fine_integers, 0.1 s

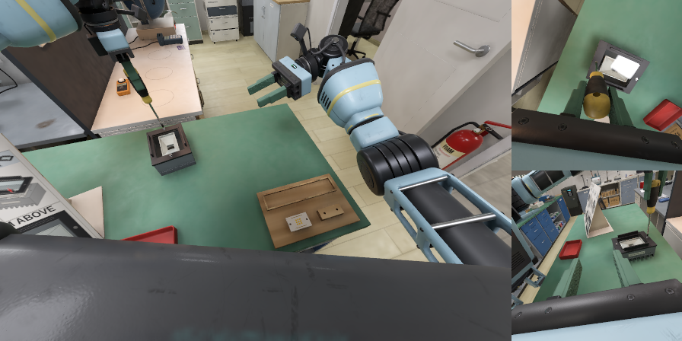R 566 27 247, -45 85 -26, 88 47 0, 50. L 621 371 240, -1 0 -100, -78 -63 1, 33. Base. Head 4 55. Camera 163 5 489, 58 4 -82, 6 -100 0
56601,2686,24686,-9769,-16272,-7562,5003,62145,37055,24034,28277,-13485,-122,3308,0,0,0,649,9559

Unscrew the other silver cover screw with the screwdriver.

56591,2679,24681,-9745,-16279,-7565,5003,62232,37254,24034,24016,-20150,-153,23,6,-2,-2,634,9540
